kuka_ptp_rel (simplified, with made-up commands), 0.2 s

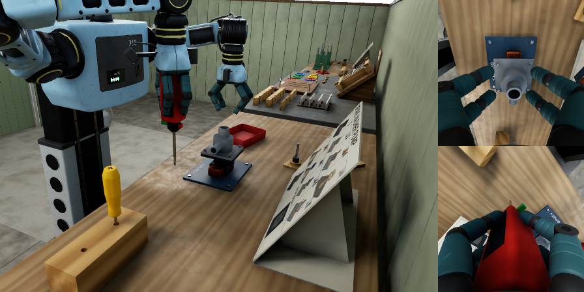R joints 127 54 -104 115 -63 93 105, 399 -183 1124, 0 4 -100, -71 71 3, 17, tips 19 -16 129, 19 17 130, -19 18 130, -19 -17 130. L joints 104 43 -93 115 -78 92 72, 407 126 1046, -1 1 -100, 100 0 -1, 43, tips 19 31 125, 19 -28 126, -19 -28 126, -19 28 126. Torso joints 714. Base. Camera 758 -764 1326, -36 85 -39, 91 41 5

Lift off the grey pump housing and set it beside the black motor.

R: PTP_REL {A1 1.71, A2 8.17, A3 -1.04, A4 2.52, A5 -1.55, A6 3.34, A7 -4.64}
R: GRIP(1.9)
L: PTP_REL {A1 -1.25, A2 -5.49, A3 -0.37, A4 -2.75, A5 -1.05, A6 -1.31, A7 2.59}
L: GRIP(60.4)
L: SET_thumb({thumb_x 0.0, thumb_y 18.5, thumb_z 1.1})
L: SET_index({index_x 0.0, index_y -28.6, index_z 2.4})
L: SET_middle({middle_x 0.0, middle_y -28.6, middle_z 2.4})
L: SET_ring({ring_x 0.0, ring_y 28.7, ring_z 2.4})
